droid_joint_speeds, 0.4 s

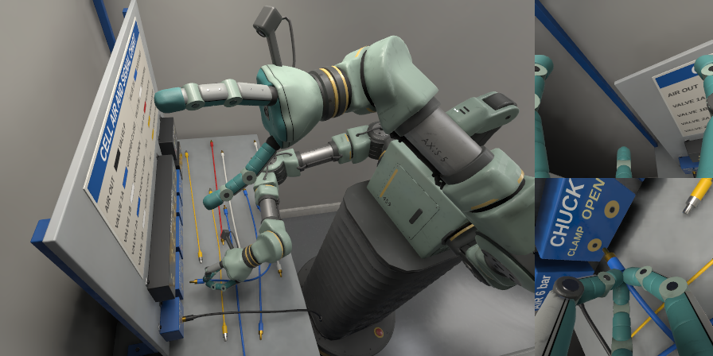R joints 73 15 -83 93 59 -107 -61, 661 -47 930, 74 -12 -66, -65 10 -75, 1, tips 0 -9 146, 8 3 147, -9 1 147. L joints 139 11 -95 67 -139 82 -51, 655 41 1535, 98 0 -17, 0 -100 0, 142, tips 0 82 147, 71 -41 147, -71 -41 147. Torso joints 361. Base. Camera 673 287 1732, -29 -61 -74, -93 35 8

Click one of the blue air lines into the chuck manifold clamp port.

[0.01, 0.02, -0.02, -0.01, -0.05, 0.09, -0.10, 1.00, 0.000, 0.000, 0.000, 0.000, 0.000, 0.000, 0.000, 0.000, 0.000, 0.00, 0.00, 0.00, 0.00, 0.00, 0.00, 0.00, 0.00, 0.000, 0.000, 0.000, 0.000, 0.000, 0.000, 0.000, 0.000, 0.000, 0.000, 0.000, 0.000, 0.000]
